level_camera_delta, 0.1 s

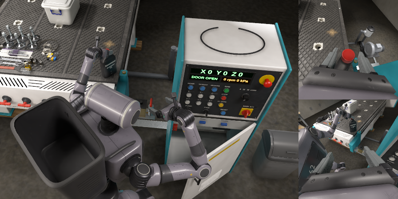R 82 1121 858, -51 49 71, 81 -2 59, 94. L -253 1318 1465, 30 58 76, 93 -2 -36, 62. Camera 2263, 2 78 62, 100 -3 0

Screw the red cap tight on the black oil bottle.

R500500500 L500490498491476491497
